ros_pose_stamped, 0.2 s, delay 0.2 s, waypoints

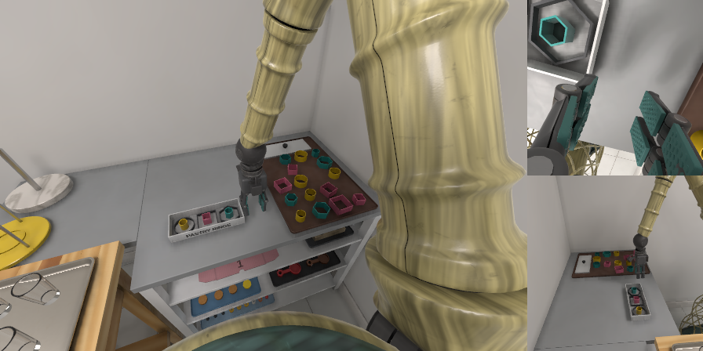R 575 -196 926, -3 1 -100, -9 -100 0, 48. Base. Head -24 41. Camera 128 -34 1478, 69 -31 -66, -41 -91 0
pose: {position: {x: 0.5755, y: -0.1960, z: 0.9264}, orientation: {x: -0.999, y: 0.048, z: 0.016, w: 0.003}}
gripper: {position: 0.0479}
base: {forward: 0.0000, left: 0.0000, turn_left: 0.000}
head: {pan: -0.418, tilt: 0.715}

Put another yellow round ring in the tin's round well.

pose: {position: {x: 0.5558, y: -0.2433, z: 0.9271}, orientation: {x: -0.999, y: 0.045, z: 0.019, w: -0.003}}
base: {forward: 0.0002, left: 0.0000, turn_left: 0.000}
head: {pan: -0.408, tilt: 0.715}
